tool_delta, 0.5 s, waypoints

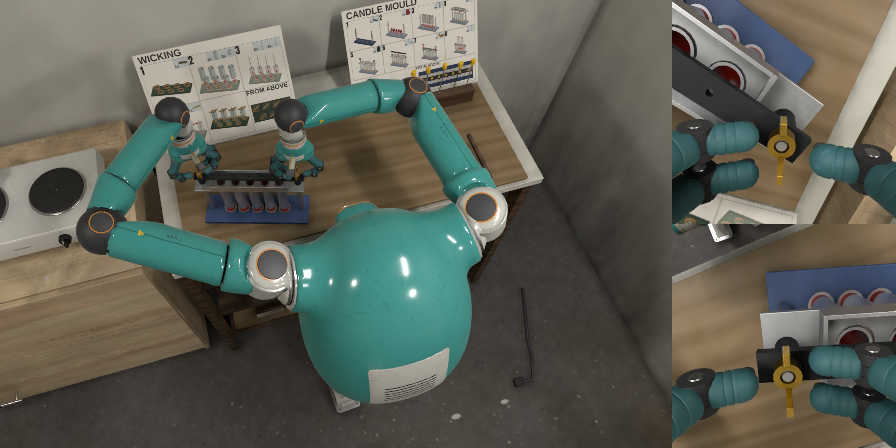R -117 1139 752, -1 100 0, -100 -1 3, 26, tips 0 -22 129, 12 21 131, -12 21 131. L -371 1134 758, 0 100 1, -85 0 -53, 26, tips 0 22 130, 12 -21 131, -12 -21 130. Base. Camera 2193, -2 88 47, 100 2 0

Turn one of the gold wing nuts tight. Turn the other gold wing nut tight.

R499500506500500498488t500505500i500492500m500493500 L501500507500500500488t500495500i500507500m500507500 B500500500
